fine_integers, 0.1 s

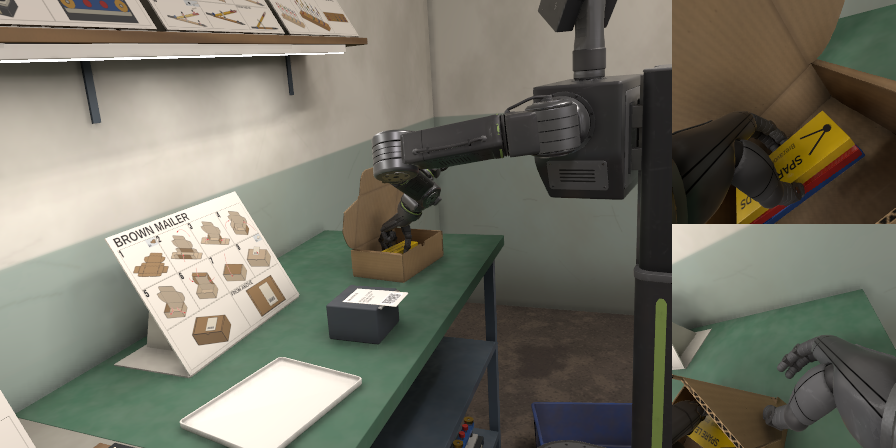R 605 -135 132, -20 82 -54, 95 3 -31, 42, tips 12 14 104, 20 68 105, 5 69 105, -8 34 56, -18 33 50. L 538 7 43, 1 0 -100, -100 6 -1, 38, tips 11 -14 104, 20 -65 105, 5 -65 104, -9 -36 47, -18 -35 42. Base. Camera -258 1371 517, 57 -79 -24, -82 -57 -9
60502,-13512,13243,-16534,-14388,-5494,4161,1159,1431,10384,1981,6836,10522,515,6867,10535,-834,3376,5558,-1820,3319,4982,53760,669,4347,-21476,22895,-115,3849,1070,-1379,10397,1996,-6473,10478,475,-6502,10411,-859,-3590,4665,-1830,-3514,4242,0,0,0

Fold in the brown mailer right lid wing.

58998,-11187,13261,-16478,-14377,-5456,4668,1294,866,10497,1944,6797,10473,515,6767,10535,-842,3350,5534,-1831,3314,4949,53681,671,3464,-21487,22919,-53,2349,1470,-4179,9697,1876,-5098,10286,480,-5219,10119,-870,-3611,4637,-1797,-3514,4242,-3,-14,3
